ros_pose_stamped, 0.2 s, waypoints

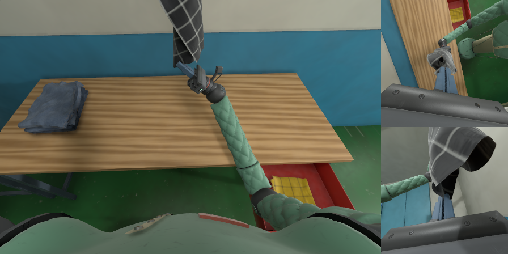R 671 39 1228, 1 72 69, 100 -1 0, 2. L 714 43 1622, -11 -24 -97, -91 42 0, 2. Base. Head 0 54. Camera 137 2 1584, 58 0 -82, 0 -100 0
right_pose: {position: {x: 0.6714, y: 0.0394, z: 1.2284}, orientation: {x: -0.277, y: -0.276, z: -0.655, w: 0.647}}
right_gripper: {position: 0.0018}
left_pose: {position: {x: 0.7136, y: 0.0434, z: 1.6218}, orientation: {x: 0.534, y: -0.835, z: 0.071, w: 0.110}}
left_gripper: {position: 0.0017}
base: {forward: 0.0000, left: 0.0000, turn_left: 0.000}
head: {pan: -0.001, tilt: 0.949}

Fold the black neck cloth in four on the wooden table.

right_pose: {position: {x: 0.6717, y: 0.0348, z: 1.2294}, orientation: {x: -0.295, y: -0.293, z: -0.647, w: 0.639}}
right_gripper: {position: 0.0000}
left_pose: {position: {x: 0.7143, y: 0.0548, z: 1.6183}, orientation: {x: 0.540, y: -0.830, z: 0.079, w: 0.114}}
left_gripper: {position: 0.0000}
base: {forward: 0.0000, left: 0.0001, turn_left: 0.000}
head: {pan: -0.001, tilt: 0.948}
